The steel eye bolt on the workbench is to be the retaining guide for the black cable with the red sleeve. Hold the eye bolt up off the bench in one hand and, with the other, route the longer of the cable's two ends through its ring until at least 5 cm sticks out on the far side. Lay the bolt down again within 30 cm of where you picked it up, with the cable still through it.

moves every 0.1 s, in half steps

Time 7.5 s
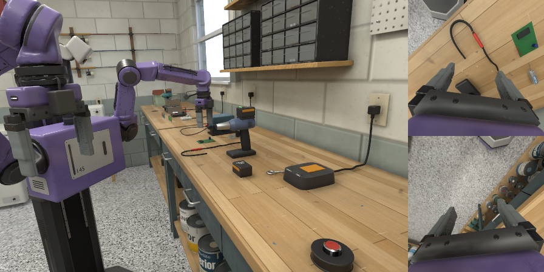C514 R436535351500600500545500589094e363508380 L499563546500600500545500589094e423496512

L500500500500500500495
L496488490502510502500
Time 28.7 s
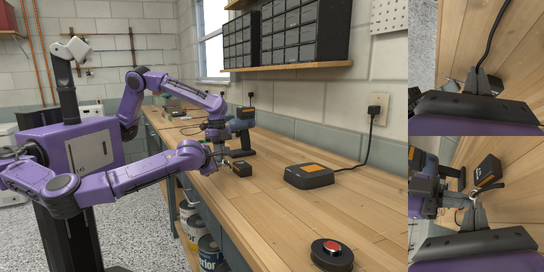C514 R509584465540547579532574441006e409570392 L512587478503598483586506551007e435503508

R510524504470474488500 L504524510504496500500
R510524504470474488500 L504526510504494500500
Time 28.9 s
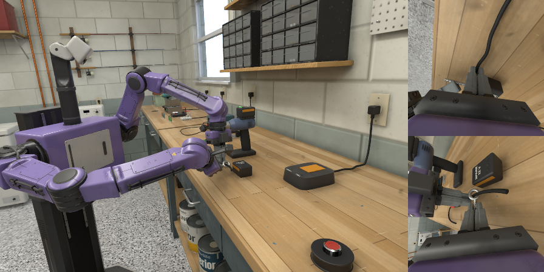C514 R510586466535552578540567437006e412567396 L512589479503599484586506551007e435504508

R512524502472474488500 L504524510504494500500
R510520502476478490500 L502524508504496500500e512504504
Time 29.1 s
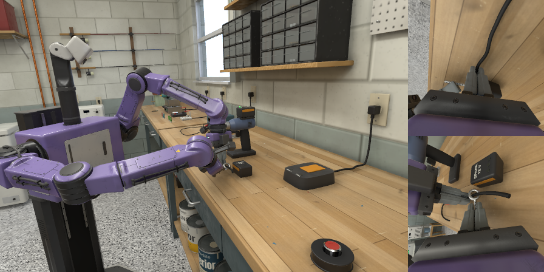C514 R511588466531558576547560435006e414565401 L513591480503599485584505553007e436505507

R508518502480482492500 L502518504e512502508
R504514502 L500516502502498500500e512502508
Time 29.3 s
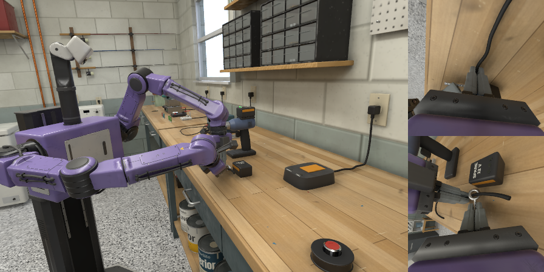C514 R512590466528562574553554435006e416563404 L513593480503599486584505554007e437505508

R502514502494494498500 L500516502e508504502
R500510502498498498500 L500512502e504504500
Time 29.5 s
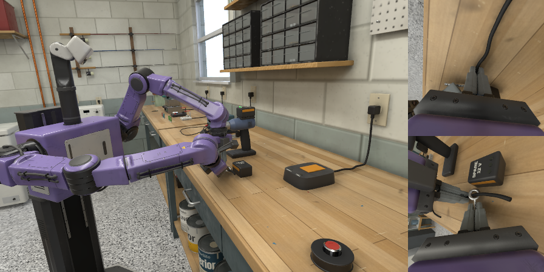C514 R512591466527563573555552434006e416563406 L513595481504599487584504554007e438505508

R500506500
hold
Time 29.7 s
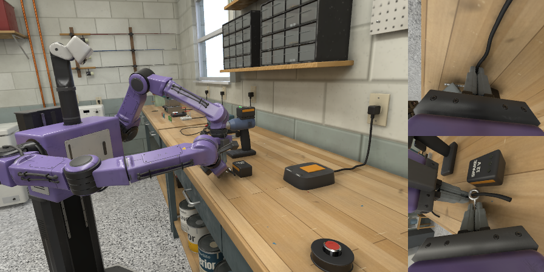C514 R512592466527564572555551434006e416563406 L513596481504599487584504555007e438505508

hold
hold
R500500500500500500516 L500500500500500500520
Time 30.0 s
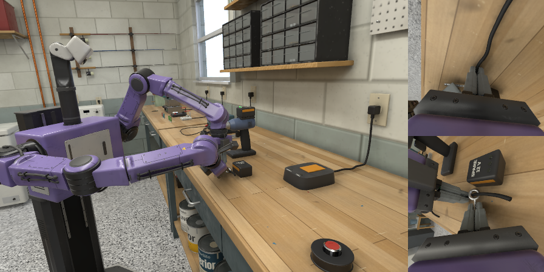C514 R512592466527564572555551434006e416563406 L513595481504599487584504555007e438505508

hold
hold
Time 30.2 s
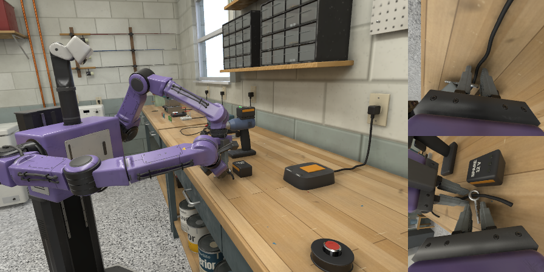C514 R512592466527564572555551434022e416563406 L513596481504599487584504555027e438505508

hold
R498494498 L498492500
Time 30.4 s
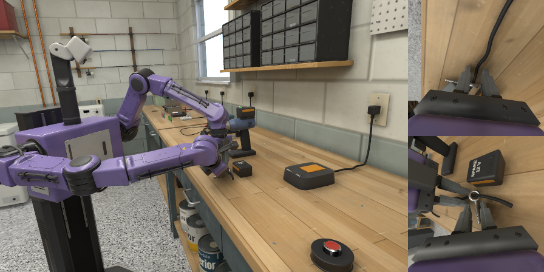C514 R512592466527564572555551434022e416563406 L513596481504599487584504555027e438505508

R496484492 L498476502
R492466478 L494452506
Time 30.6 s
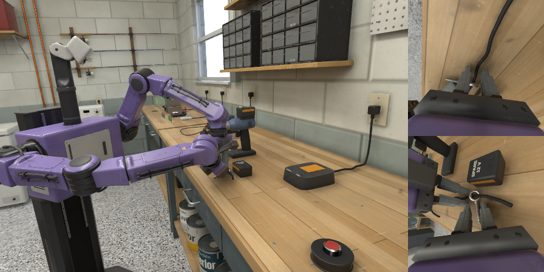C514 R512591466527564572555551434022e416563406 L513594481503599487584504555027e438505508

R486444464 L490428516
R482426454 L482414526
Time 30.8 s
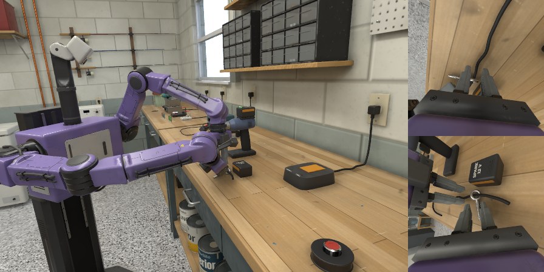C514 R511587463527564572555551434022e415561403 L513589482504599487584504555027e435503510

R480418448 L474412538
R480424450 L472424542e456466526
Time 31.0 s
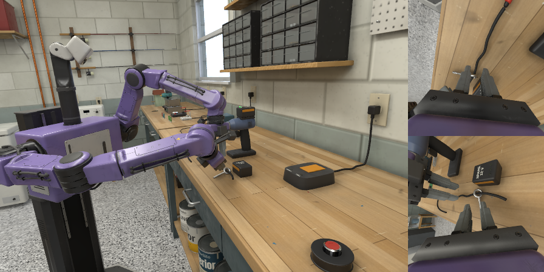C514 R509580459527564572555551434022e414558400 L511581485504599487584504555027e432500513

R484438458 L476442538
R488458472 L482466528
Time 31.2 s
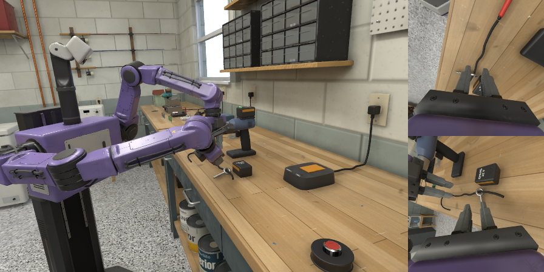C514 R508574455527564572555551434022e412555397 L508575488504599487584504555027e428497515

L490484514
R498494496
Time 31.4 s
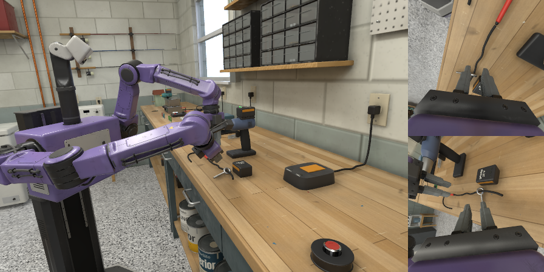C514 R507571453527564572555551434022e412554396 L507573490504599487584504555027e426496516

hold
hold
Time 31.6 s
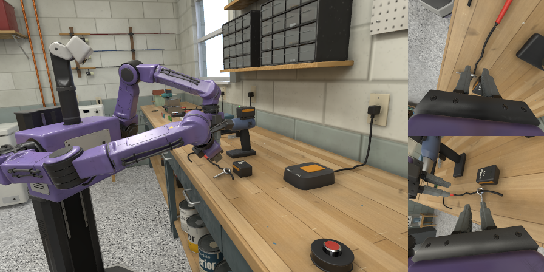C514 R507571453527564572555551434022e412554396 L507573490504599487584504555027e426496516

hold
hold
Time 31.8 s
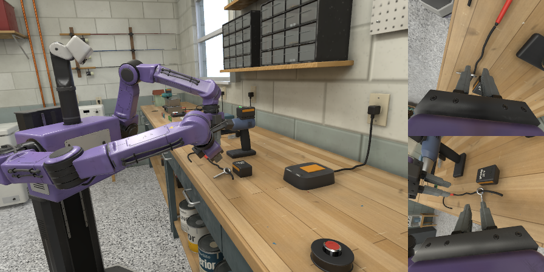C514 R507571453527564572555551434022e412554396 L507573490504599487584504555027e426496516

hold
hold
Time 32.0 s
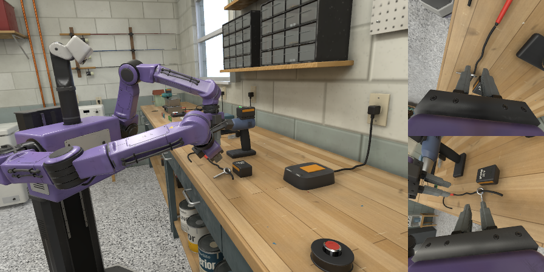C514 R507571453527564572555551434022e412554396 L507573490504599487584504555027e426496516

hold
hold
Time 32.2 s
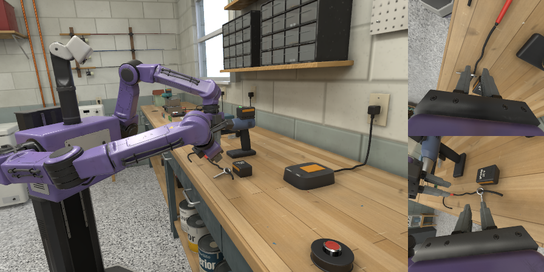C514 R507571453527564572555551434022e412554396 L507573490504599487584504555027e426496516

done
